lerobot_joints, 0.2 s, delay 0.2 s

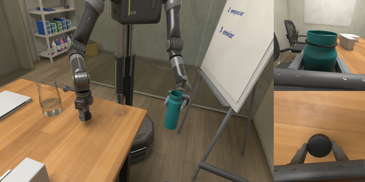R joints 3 30 78 30 -83 -63, 406 -445 58, 0 0 -100, -85 53 0, 61. L joints 34 -10 25 120 -45 43, 648 -75 179, 63 -78 0, -78 -63 0, 67. Torso joints 872. Camera 1181 -563 665, -76 41 -51, 44 90 6
{"right_j1.pos": 3.1, "right_j2.pos": 29.6, "right_j3.pos": 78.1, "right_j4.pos": 29.8, "right_j5.pos": -82.6, "right_j6.pos": -63.2, "right_grip.pos": 55, "left_j1.pos": 34.3, "left_j2.pos": -9.6, "left_j3.pos": 25.4, "left_j4.pos": 120.4, "left_j5.pos": -45.1, "left_j6.pos": 42.8, "left_grip.pos": 61, "t1.pos": 871.9}

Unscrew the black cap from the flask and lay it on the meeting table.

{"right_j1.pos": 2.3, "right_j2.pos": 29.3, "right_j3.pos": 71.5, "right_j4.pos": 30.1, "right_j5.pos": -75.9, "right_j6.pos": -57.4, "right_grip.pos": 46, "left_j1.pos": 34.3, "left_j2.pos": -9.6, "left_j3.pos": 25.5, "left_j4.pos": 120.4, "left_j5.pos": -45.1, "left_j6.pos": 42.8, "left_grip.pos": 52, "t1.pos": 872.0}
